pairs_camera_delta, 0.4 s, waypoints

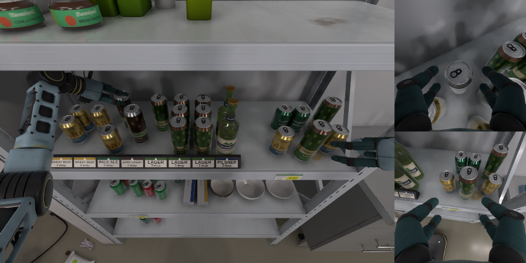R 402 46 445, -10 0 100, 99 -10 9, 75, tips 19 -46 131, 19 46 131, -19 46 131, -19 -45 131. L -318 -142 671, 41 2 91, 84 38 -39, 76, tips 18 46 131, 19 -46 131, -19 -46 131, -19 46 131. Base. Head 0 45. Camera 556, 0 -70 -71

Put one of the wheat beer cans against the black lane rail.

R: position x=-1 y=+0 z=-1 rotation rx=+0.1 ry=+0.1 rz=+0.0 index index_x=+0 index_y=-1 index_z=+0 middle middle_x=+0 middle_y=+0 middle_z=+0 ring ring_x=+0 ring_y=+0 ring_z=+0 | L: position x=-11 y=+91 z=-129 rotation rx=-1.0 ry=-19.1 rz=-18.6 grip=+1 thumb thumb_x=+0 thumb_y=+0 thumb_z=+0 index index_x=+0 index_y=+0 index_z=+0 middle middle_x=+0 middle_y=+0 middle_z=+0 ring ring_x=+0 ring_y=+1 ring_z=+0 | base forward=+0 left=+0 turn_left=+0.0 | head pan=+0.1 tilt=+0.0
